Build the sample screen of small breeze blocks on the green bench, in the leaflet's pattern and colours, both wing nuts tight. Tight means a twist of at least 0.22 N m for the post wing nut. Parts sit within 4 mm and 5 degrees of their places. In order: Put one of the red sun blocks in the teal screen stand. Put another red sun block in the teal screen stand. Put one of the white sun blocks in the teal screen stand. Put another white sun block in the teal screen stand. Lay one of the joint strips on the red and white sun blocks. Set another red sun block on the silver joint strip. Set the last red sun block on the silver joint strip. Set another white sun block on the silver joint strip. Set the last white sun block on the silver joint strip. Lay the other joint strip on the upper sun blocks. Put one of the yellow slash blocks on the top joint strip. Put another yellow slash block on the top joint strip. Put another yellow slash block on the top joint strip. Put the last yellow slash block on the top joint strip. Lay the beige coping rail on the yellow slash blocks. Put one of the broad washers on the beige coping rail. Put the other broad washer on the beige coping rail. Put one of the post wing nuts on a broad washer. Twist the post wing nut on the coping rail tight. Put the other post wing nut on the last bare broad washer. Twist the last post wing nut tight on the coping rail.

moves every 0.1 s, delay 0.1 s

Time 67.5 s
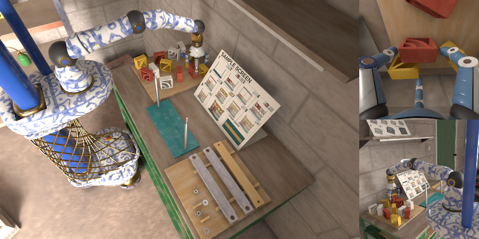C554 R525726517505600502506497600097t500443646i549529647m451528647e452638483

hold
hold
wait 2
Rt500511500i493495500m498500500
hold
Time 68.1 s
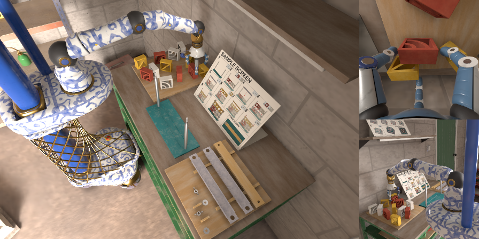C554 R525727517505600502506497600097t500444646i548528647m451528647e452638483

Rt500510500i493495500
Rt500507500i495497500
Rt500508500i494497500
Rt500510499i493496500
Rt500510498i493495499
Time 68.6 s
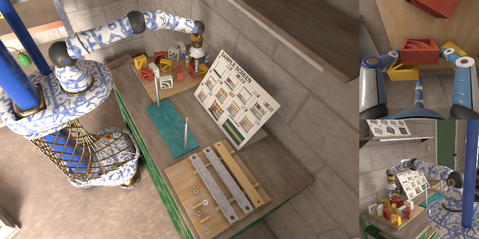C554 R525727517505600502506497600086t500454647i542525647m450528647e452638483

Ri494493499
Rt500507498i496491499
Rt500505499
hold
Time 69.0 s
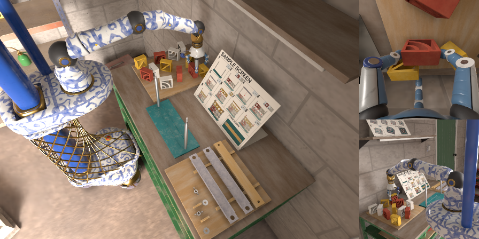C554 R525727517505600502506497600084t500457646i542527647m450528647e452638483

hold
R500496500
R500493500
R500492499
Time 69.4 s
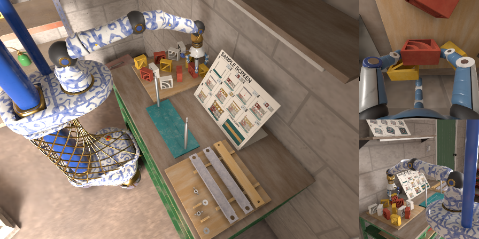C554 R525727517505600503506497600085t500456646i543526647m450528647e452638483

R500493499
hold
R499498500
hold
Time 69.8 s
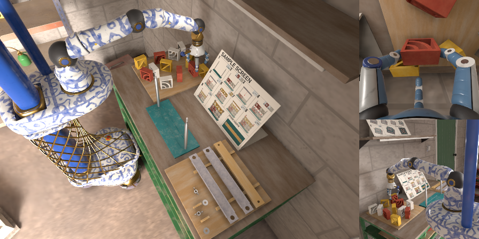C554 R525724516505600502506497600085t500456646i543525647m450528647e452637483

hold
hold
R500489500
R500477500
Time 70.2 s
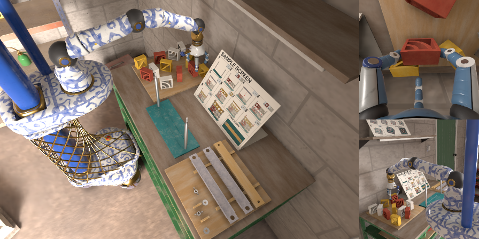C554 R525724517505600502506497600085t500456646i543525647m450528647e452636483

R500470500
R500468500
R500467499
R499470497
